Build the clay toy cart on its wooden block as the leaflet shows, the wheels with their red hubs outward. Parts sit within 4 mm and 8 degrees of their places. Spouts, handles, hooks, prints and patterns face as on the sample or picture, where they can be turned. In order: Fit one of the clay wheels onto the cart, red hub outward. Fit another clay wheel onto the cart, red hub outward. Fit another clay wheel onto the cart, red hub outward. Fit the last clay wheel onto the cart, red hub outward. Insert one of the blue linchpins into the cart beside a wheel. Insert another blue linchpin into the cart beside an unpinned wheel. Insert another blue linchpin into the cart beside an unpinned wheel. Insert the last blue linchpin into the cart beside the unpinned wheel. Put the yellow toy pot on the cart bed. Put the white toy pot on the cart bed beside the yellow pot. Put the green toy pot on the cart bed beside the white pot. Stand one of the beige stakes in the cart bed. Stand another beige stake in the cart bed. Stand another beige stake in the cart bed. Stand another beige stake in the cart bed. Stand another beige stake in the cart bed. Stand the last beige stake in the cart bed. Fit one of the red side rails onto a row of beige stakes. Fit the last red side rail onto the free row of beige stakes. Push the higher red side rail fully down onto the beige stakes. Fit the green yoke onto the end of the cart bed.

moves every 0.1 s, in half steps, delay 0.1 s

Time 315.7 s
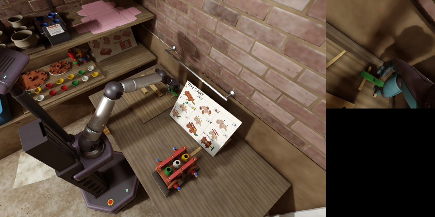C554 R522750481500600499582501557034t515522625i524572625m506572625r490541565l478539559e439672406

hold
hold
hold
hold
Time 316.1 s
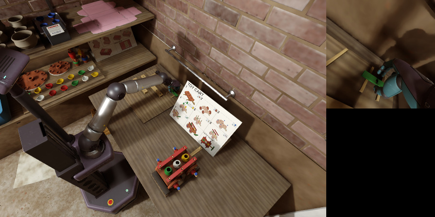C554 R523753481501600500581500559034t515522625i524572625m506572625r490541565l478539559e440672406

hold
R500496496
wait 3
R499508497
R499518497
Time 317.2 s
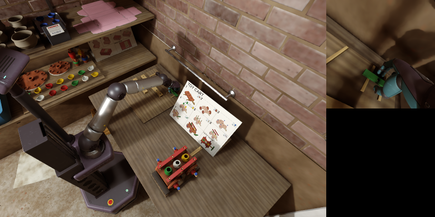C554 R523756481501600500581500559034t515522625i524572625m506572625r490541565l478539559e440673406

hold
hold
Rt500505500i500496500m500495500
hold
Rt500505500i500496500m500495500
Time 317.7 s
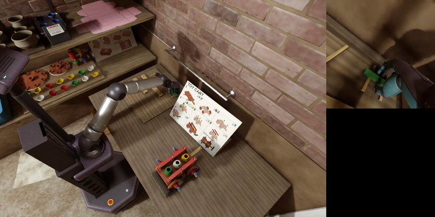C554 R523757481501600500581500559028t515526625i524569625m506568626r490541565l478539559e441673406

Rt500505500i500496500m500495500
Rt500504500i500496500m500495500
Rt500504500i500496500m500495500
Rt500504500i500496500m500494500
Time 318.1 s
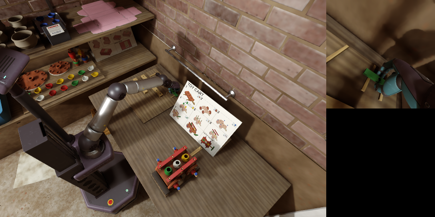C554 R523757481501600500581500559018t515530625i524564625m506563626r490541565l478539559e441673406

Rt500505500i500496500m500494500
Rt500500499i500496500m500500499
Rt500502499i500499500m500498499
Rt500507498i499499499m500496498
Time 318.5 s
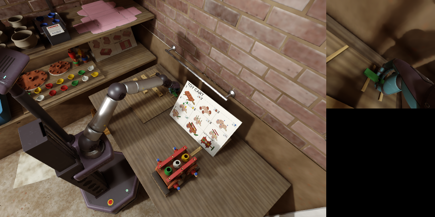C554 R523757481501600500581500559016t515530625i524561625m507561626r490541565l478539559e441673406

Rt501512497i499498499m500493498r500500498l501501498
Rt501514496i499496498m499493497r500500497l501501497
Rm499493497
Ri499495499r500500497l501501498
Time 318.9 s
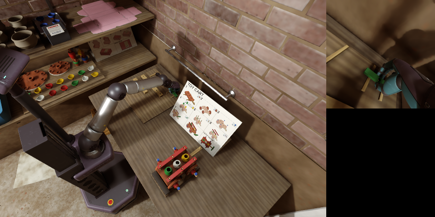C554 R523757481501600500581500559014t516532624i523562625m506560626r490541563l479539557e441673406

Rt500512497r500500497l501501498
Rl500500498
Rr500500497l500500498
R501494498
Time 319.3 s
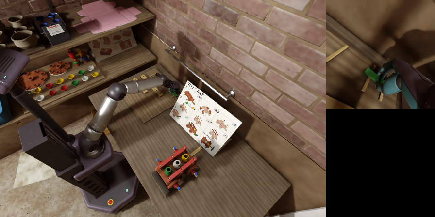C554 R523757481501600500581500559014t516532624i523562625m506560626r490541560l479540554e441673406

R501476498i500495498r500501497l500501498
R500454496
R497426492
R493410482r500501498l500501499
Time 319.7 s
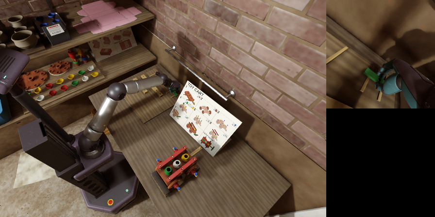C554 R523751481501600500581500559013t516532625i524562625m506560626r490542557l478541552e439671405

R478420451
R464442414
R450466386
R446478375502500501500
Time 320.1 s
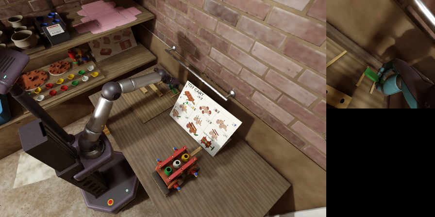C554 R519740471501600500581499559013t516532625i524562625m506560626r490542556l478542551e432660395

R447484373
R450484372
R459482370
R471480369
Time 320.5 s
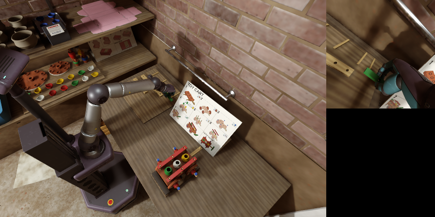C554 R510737449501600501581499559013t516532625i524562625m506560626r490542556l478542551e422650379

R490478366
R504476368
R523474370
R537472372500500500500
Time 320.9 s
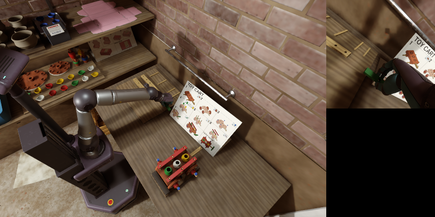C554 R508733424501600501581499559013t516532625i524562625m506560626r490542556l478542551e415646368

R555472378
R565470384
R572472388
R574470388
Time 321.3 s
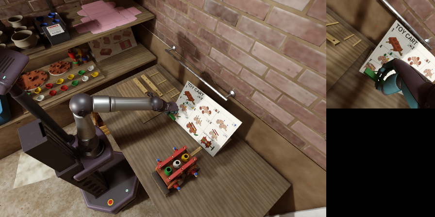C554 R517728405501600501581499559013t516532625i524562625m506560626r490542556l478542551e418647362

R576470389
R575470391501500498500
R575472391
R575472391
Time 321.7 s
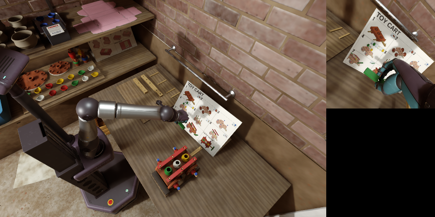C554 R533723384501600501581498559013t516532625i524562625m506560626r490542556l478542551e426650358

R576472389
R576470389
R575470391
R572474394
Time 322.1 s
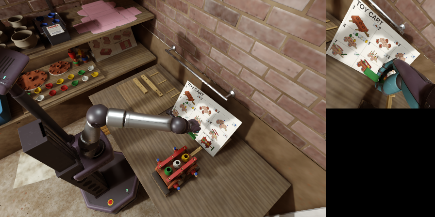C554 R545718367501600501581498559013t516532625i524562625m506560626r490542556l478542551e438656352

R562494410501500498500
R547516429t499512496m500493498r499501500
R528534458
R511538481
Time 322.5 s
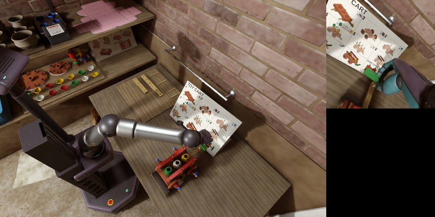C554 R555718351502600502581498559013t515532624i524561625m506560626r490543556l478542551e448664345

R502528496
R497514501
hold
hold
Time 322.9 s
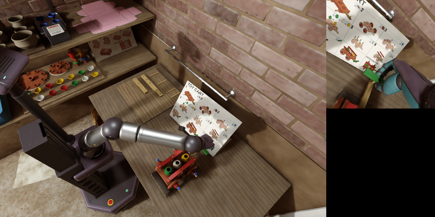C554 R556723350502600502581498559013t515533624i524561625m507561626r489543556l478542551e448664345

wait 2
R497498501
R497498503
hold
R497498503t501512497m499492496
hold
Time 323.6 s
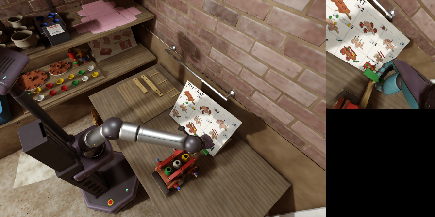C554 R556723350502600502581498559013t515533624i524561625m507561626r489543556l478542551e448664345

hold
R496502500498496499500
R495508502495494498500
R495512502495494498500
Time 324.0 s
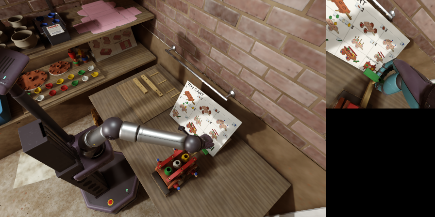C554 R556724351502600500580498560013t515532625i524561625m506560626r489543556l478542551e448664345

R496512500496494498500
R496512500498496499500
R496514498
hold
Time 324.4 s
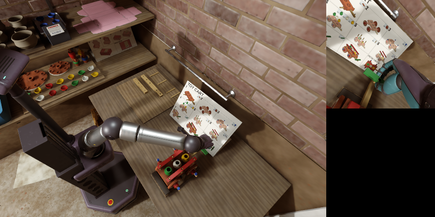C554 R556726351503600499578498562013t515532625i524561625m506560626r489543556l478542551e448664345

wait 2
R497498501
hold
R497500501
R497506501
R498512499
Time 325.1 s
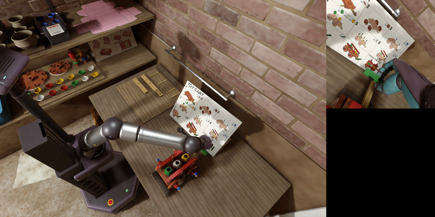C554 R556727351503600499578498562013t515532625i524561625m506560626r489543556l478542551e448664345

R498518499500498500500
R498518499
R497514501
hold
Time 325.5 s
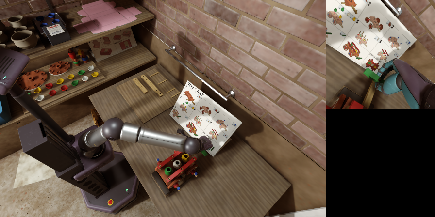C554 R556731351503600499578499563013t515532625i524561625m506560626r489543556l478542551e449665344

hold
hold
Rt501509497i499497499m500495498
Rt500503499i500499500m500498499
Rt500499500i500501500m500501500
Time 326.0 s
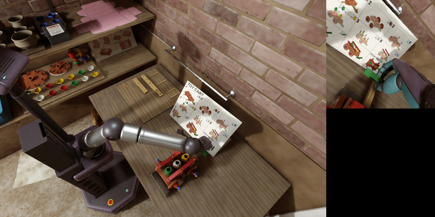C554 R556731351503600499578499563014t515532624i523562625m506560626r489543556l478542551e449665344

Rt500497500i500503500m500503500
Rt500495500i500505500m500505500
Rt500491500i500509500m500509499r500498503l501498502
Rt500490500i500506500m500507499r501497504l500499503
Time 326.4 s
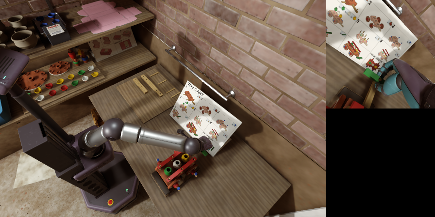C554 R556731351503600499578499563019t515531624i524565625m506564626r489543556l478542551e449665344

Rt501490500i500502500r500499505l501498506
R496496498t501492500m500501500r500500503
R496480498t501494501m500499500r500500502l500500503
R496460498r500500502l500500502
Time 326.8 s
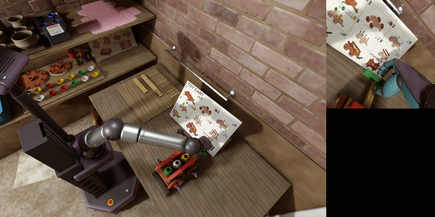C554 R556731351503600499577499563033t515522624i524569625m506570625r490541561l479539557e449665344

R497438501t500502500r500500502l500500502
R496424500t500504500r500500502
R486410492t500505500r500500502
R473402481r500500502
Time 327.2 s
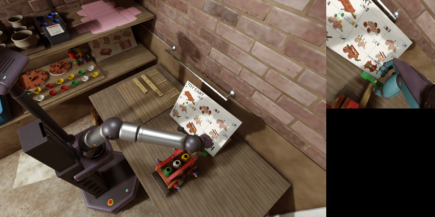C554 R555720351503600499577499563032t516522624i524569625m506569625r490541564l478539559e447663345

R458406470
R452420465r500499501
R455442469
R464458477
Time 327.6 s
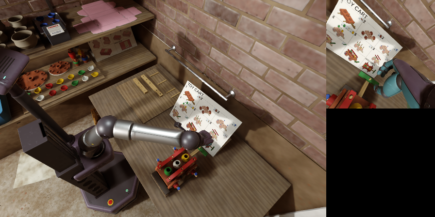C554 R549705346503600499578498563030t516524624i524569625m506569625r490540566l478539559e441659344

R477476488
R489488495
hold
hold
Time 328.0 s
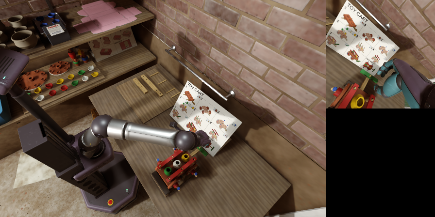C554 R546701343503600499577498563030t516524624i524569625m506569625r490540566l478539559e439658344

hold
Rt499488500i500513500m500512500
Rt499476500i500524500m500524500
Rt500466499i500530501m500530502
Rt500473498i500522500m500526500
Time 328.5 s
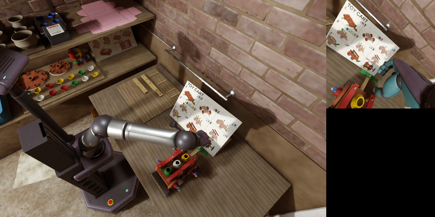C554 R546701343503600499577499563062t515509625i524586626m506585626r490540566l478539559e439658344

hold
Ri500506498
hold
Rm500501500
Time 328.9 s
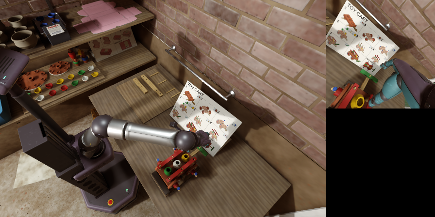C554 R546701343503600499578499563096t515488623i524603625m506606625r490540566l478539559e439658344

hold
hold
hold
hold
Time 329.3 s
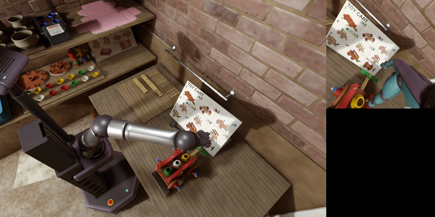C554 R546701343503600499578499563096t515488623i524604625m506606626r490540566l478539559e439658344

hold
hold
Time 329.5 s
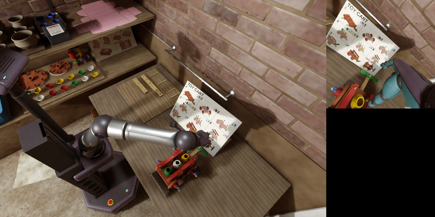C554 R546701343503600499578499563096t515488623i524604625m506606626r490540566l478539559e439658344

hold
hold
hold
hold
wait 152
done
